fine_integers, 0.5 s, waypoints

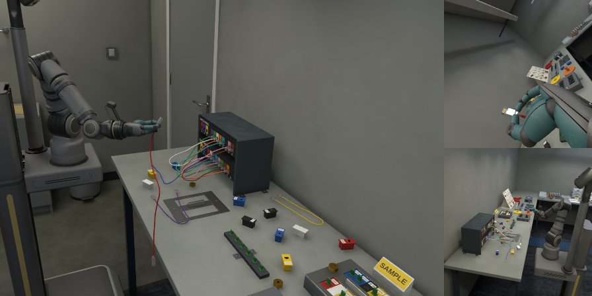R 321 -415 357, 99 3 12, 3 -100 -2, 1, tips 15 30 90, 16 50 92, 5 38 53. Base. Camera -11 -1476 706, 44 82 -36, 89 -45 5
32150,-41532,35682,-20659,-97,-23219,70,1478,3032,9043,1637,4966,9207,521,3759,5317,0,0,0

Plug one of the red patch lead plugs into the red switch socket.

31715,-40186,44682,-21601,3385,-25301,0,1648,4547,8129,1826,3438,8221,522,3767,5318,0,-15,1
